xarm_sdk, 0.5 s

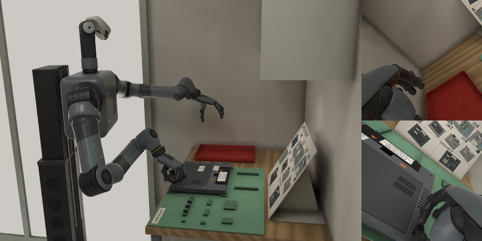R 385 -72 47, 0 1 -100, 96 -28 -1, 4, tips 16 31 108, 25 57 109, 6 45 64, -13 42 57. L 573 400 215, 18 6 -98, -98 1 -18, 85, tips 17 4 124, 28 -97 125, 6 -98 125, -17 -97 121. Base. Camera 453 -1560 666, -2 97 -23, 100 2 -3
right.set_servo_cartesian([385.2, -72.5, 46.7, -179.6, -0.5, 73.6])
right.set_gripper_position(33)
right.move_thumb(16.3, 30.9, 108.2)
right.move_index(24.9, 57.2, 109.4)
right.move_middle(5.6, 45.0, 63.6)
right.move_ring(-13.5, 42.2, 57.1)
left.set_servo_cartesian([572.5, 400.0, 214.7, -169.4, 3.5, -89.9])
left.set_gripper_position(754)
left.move_thumb(16.8, 3.9, 123.7)
left.move_index(28.2, -97.2, 124.9)
left.move_middle(5.6, -98.2, 125.1)
left.move_ring(-17.1, -97.5, 121.0)
base.move(0.0, 0.0, 0.0)

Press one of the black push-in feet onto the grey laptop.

right.set_servo_cartesian([385.9, -73.1, 34.8, -179.5, -0.6, 73.5])
right.set_gripper_position(3)
right.move_thumb(18.0, 37.2, 105.5)
right.move_index(24.9, 50.6, 105.9)
right.move_middle(5.6, 45.0, 63.5)
right.move_ring(-13.3, 41.8, 57.4)
left.set_servo_cartesian([572.4, 399.8, 214.4, -169.4, 3.5, -89.9])
left.set_gripper_position(750)
left.move_thumb(17.4, 4.3, 123.9)
left.move_index(28.3, -97.7, 125.1)
left.move_middle(5.6, -98.0, 124.8)
left.move_ring(-17.6, -98.1, 121.1)
